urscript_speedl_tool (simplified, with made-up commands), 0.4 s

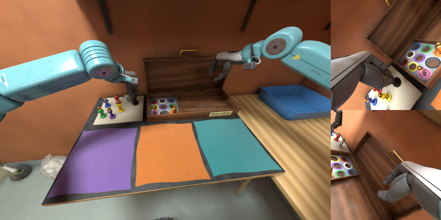R 218 227 471, -16 95 25, -52 -30 80, 11, tips 15 28 124, 16 65 125, 7 44 74. L -140 281 406, -2 99 11, -13 10 -99, 7, tips 15 -36 124, 22 -58 125, 4 -60 125. Base. Head -3 43. Camera 427, 0 68 73, 100 0 0

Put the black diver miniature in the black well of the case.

right: speedl(in_tool([0.000, 0.000, 0.000, 0.00, 0.00, 0.00]), a=5)
right: rq_move(226)
right: set_thumb([0.000, 0.000, 0.000])
right: set_index([0.000, 0.000, 0.000])
right: set_middle([0.000, 0.000, 0.000])
left: speedl(in_tool([0.164, -0.024, -0.020, 0.06, -0.16, 0.02]), a=5)
left: rq_move(255)
left: set_thumb([0.000, 0.000, 0.000])
left: set_index([0.000, 0.000, 0.000])
left: set_middle([0.000, 0.000, 0.000])
set_base([0.000, 0.000, 0.000])
set_head([0.00, 0.00])
